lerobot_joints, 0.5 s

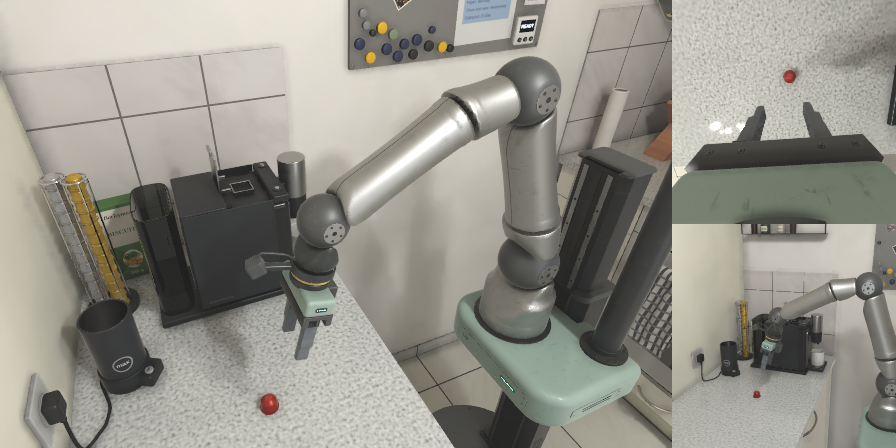R joints -1 12 1 106 -1 47 2, 549 16 1076, 25 0 -97, 0 -100 0, 54. Torso joints 514. Camera 675 500 1629, -32 -77 -55, -92 39 -1
{"j1.pos": -1.2, "j2.pos": 12.2, "j3.pos": 0.9, "j4.pos": 105.8, "j5.pos": -1.0, "j6.pos": 47.2, "j7.pos": 2.4, "grip.pos": 49, "t1.pos": 513.9}

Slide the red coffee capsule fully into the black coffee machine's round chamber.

{"j1.pos": 0.3, "j2.pos": 24.7, "j3.pos": 0.6, "j4.pos": 105.1, "j5.pos": -0.5, "j6.pos": 34.2, "j7.pos": 0.2, "grip.pos": 46, "t1.pos": 514.0}
